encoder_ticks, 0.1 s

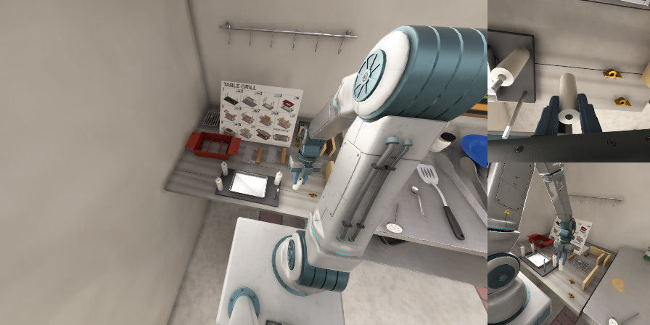R joints -2 19 -1 133 -3 43 -7, 362 -6 107, -25 -5 -97, 19 -98 0, 24. Torso joints 537. Base. Camera -5 163 717, 56 11 -82, 19 -98 0
2027,2263,2036,3561,2010,2533,1966,24,537,0,0,2048

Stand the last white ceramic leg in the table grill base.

1981,2176,2083,3584,1969,2594,1905,0,537,0,0,2048
